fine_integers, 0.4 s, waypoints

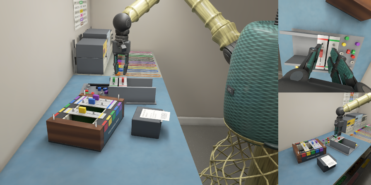R 667 -240 164, 1 0 -100, 98 -21 1, 30. Base. Camera 708 902 511, -11 -92 -38, -99 10 4
66745,-23996,16428,24386,19678,76,3040,0,0,0

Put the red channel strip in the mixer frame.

65525,-26310,13550,22573,21781,8,3040,5,0,-1
